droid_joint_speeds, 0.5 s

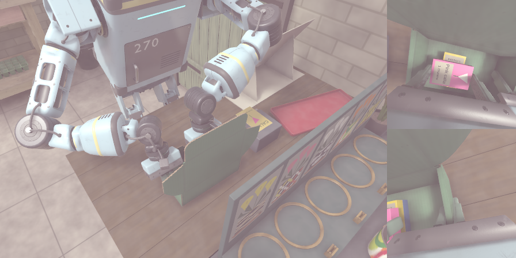R joints 59 43 -62 114 29 -80 61, 490 -204 21, 47 0 -88, 1 -100 0, 9. L joints 110 -1 -113 85 -100 66 -90, 476 -60 63, 21 0 -98, 0 -100 0, 89. Torso joints 459. Base. Camera 873 -387 736, -56 39 -73, 57 82 0

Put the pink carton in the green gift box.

[0.00, 0.00, 0.00, 0.00, 0.00, 0.00, 0.00, 1.00, -0.04, -0.01, -0.02, -0.03, -0.02, -0.02, 0.00, 0.21, 0.000, 0.000, 0.000, 0.000]
